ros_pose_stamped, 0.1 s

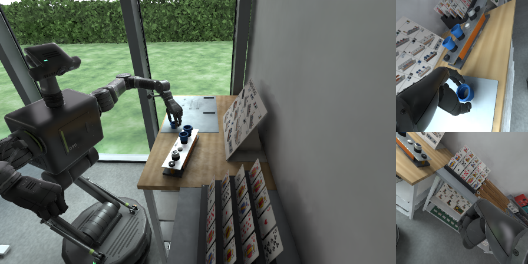R 342 -306 167, 0 0 -100, 94 33 0, 0, tips 21 44 80, 17 48 125, 6 43 74, -10 40 66, -22 39 59. L 344 423 37, 0 0 -100, -87 49 0, 51, tips 15 -14 124, 23 -80 126, 6 -79 126, -10 -40 66, -22 -39 60. Base. Camera 837 -506 654, -29 78 -55, 94 33 -3
right_pose: {position: {x: 0.3425, y: -0.3065, z: 0.1672}, orientation: {x: -0.580, y: -0.815, z: 0.000, w: 0.002}}
right_gripper: {position: 0.0000}
right_thumb: {thumb_x: 0.0212, thumb_y: 0.0440, thumb_z: 0.0803}
right_index: {index_x: 0.0172, index_y: 0.0479, index_z: 0.1245}
right_middle: {middle_x: 0.0061, middle_y: 0.0432, middle_z: 0.0743}
right_ring: {ring_x: -0.0101, ring_y: 0.0400, ring_z: 0.0659}
right_little: {little_x: -0.0221, little_y: 0.0390, little_z: 0.0594}
left_pose: {position: {x: 0.3438, y: 0.4226, z: 0.0369}, orientation: {x: -0.504, y: 0.864, z: 0.001, w: 0.000}}
left_gripper: {position: 0.0510}
left_thumb: {thumb_x: 0.0147, thumb_y: -0.0138, thumb_z: 0.1244}
left_index: {index_x: 0.0233, index_y: -0.0802, index_z: 0.1257}
left_middle: {middle_x: 0.0059, middle_y: -0.0793, middle_z: 0.1258}
left_ring: {ring_x: -0.0099, ring_y: -0.0399, ring_z: 0.0658}
left_little: {little_x: -0.0215, little_y: -0.0391, little_z: 0.0596}
base: {forward: 0.0000, left: 0.0000, turn_left: 0.000}

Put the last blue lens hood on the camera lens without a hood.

right_pose: {position: {x: 0.3422, y: -0.3063, z: 0.1673}, orientation: {x: -0.580, y: -0.815, z: 0.000, w: 0.002}}
right_thumb: {thumb_x: 0.0210, thumb_y: 0.0443, thumb_z: 0.0802}
right_index: {index_x: 0.0170, index_y: 0.0479, index_z: 0.1249}
right_middle: {middle_x: 0.0060, middle_y: 0.0430, middle_z: 0.0745}
right_ring: {ring_x: -0.0100, ring_y: 0.0399, ring_z: 0.0663}
right_little: {little_x: -0.0222, little_y: 0.0386, little_z: 0.0594}
left_pose: {position: {x: 0.3438, y: 0.4227, z: 0.0369}, orientation: {x: -0.504, y: 0.863, z: 0.000, w: 0.000}}
left_gripper: {position: 0.0422}
left_thumb: {thumb_x: 0.0147, thumb_y: -0.0178, thumb_z: 0.1244}
left_index: {index_x: 0.0233, index_y: -0.0750, index_z: 0.1257}
left_middle: {middle_x: 0.0060, middle_y: -0.0731, middle_z: 0.1258}
left_ring: {ring_x: -0.0099, ring_y: -0.0400, ring_z: 0.0660}
left_little: {little_x: -0.0208, little_y: -0.0394, little_z: 0.0588}
base: {forward: 0.0000, left: 0.0001, turn_left: 0.000}
